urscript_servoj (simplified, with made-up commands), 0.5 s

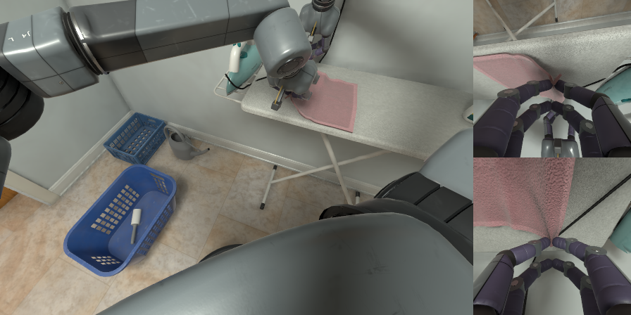R joints -22 122 11 86 -79 64 144, 662 -552 961, 30 -30 -91, 71 71 0, 2, tips 22 -12 175, 22 10 174, -22 7 174, -22 -8 174. L joints 101 -2 -90 87 -108 54 134, 499 -387 965, 41 -58 -71, 82 57 0, 2, tips 22 13 174, 22 -9 174, -22 -8 174, -22 7 174. Torso joints 502. Camera 115 -29 1312, 52 -22 -83, -40 -92 0
right: servoj([-0.3756, 2.1369, 0.1928, 1.4985, -1.3747, 1.1183, 2.5060])
right: rq_move(251)
right: set_thumb([0.022, -0.012, 0.175])
right: set_index([0.022, 0.010, 0.174])
right: set_middle([-0.022, 0.007, 0.174])
right: set_ring([-0.022, -0.008, 0.174])
left: servoj([1.7597, -0.0325, -1.5694, 1.5243, -1.8927, 0.9501, 2.3350])
left: rq_move(251)
left: set_thumb([0.022, 0.013, 0.174])
left: set_index([0.022, -0.009, 0.174])
left: set_middle([-0.022, -0.008, 0.174])
left: set_ring([-0.022, 0.007, 0.174])
set_torso([0.502])

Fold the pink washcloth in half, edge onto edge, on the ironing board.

right: servoj([-0.2826, 2.1853, 0.2263, 1.4053, -1.2906, 1.2654, 2.3970])
right: rq_move(254)
right: set_thumb([0.022, -0.005, 0.172])
right: set_index([0.022, 0.002, 0.171])
right: set_middle([-0.022, 0.001, 0.171])
right: set_ring([-0.022, -0.001, 0.171])
left: servoj([1.8597, -0.0665, -1.4494, 1.4314, -1.7553, 1.0561, 2.2384])
left: rq_move(255)
left: set_thumb([0.022, 0.008, 0.173])
left: set_index([0.022, -0.003, 0.171])
left: set_middle([-0.022, 0.001, 0.171])
left: set_ring([-0.022, -0.002, 0.171])
